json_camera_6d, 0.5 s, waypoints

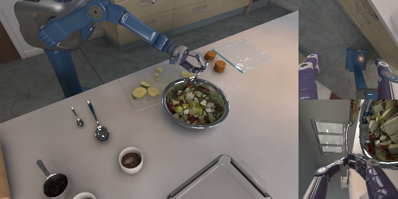R 237 -143 883, 77 55 -31, -17 65 74, 0, tips 0 -7 144, 12 6 146, -12 6 146. L 41 -621 1184, -2 66 75, -23 73 -65, 126, tips 0 75 145, 12 -74 147, -12 -74 147. Camera 736, 1 -66 -75
{"right": {"position": [0.237, -0.143, 0.883], "rotation": [-0.610, 0.517, -0.601, -0.175, 0.652, 0.738], "gripper": 0.000, "thumb": [0.000, -0.007, 0.144], "index": [0.012, 0.006, 0.146], "middle": [-0.012, 0.006, 0.146]}, "left": {"position": [0.041, -0.621, 1.184], "rotation": [0.972, 0.186, -0.143, -0.234, 0.726, -0.647], "gripper": 0.126, "thumb": [0.000, 0.075, 0.145], "index": [0.012, -0.074, 0.147], "middle": [-0.012, -0.074, 0.147]}}

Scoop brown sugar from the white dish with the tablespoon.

{"right": {"position": [0.238, -0.153, 0.853], "rotation": [-0.648, 0.702, -0.296, 0.036, 0.416, 0.909], "gripper": 0.000, "thumb": [0.000, 0.021, 0.126], "index": [0.012, -0.020, 0.130], "middle": [-0.012, -0.020, 0.131]}, "left": {"position": [0.041, -0.621, 1.184], "rotation": [0.972, 0.185, -0.144, -0.234, 0.726, -0.647], "gripper": 0.126, "thumb": [0.000, 0.075, 0.145], "index": [0.012, -0.074, 0.147], "middle": [-0.012, -0.074, 0.147]}}
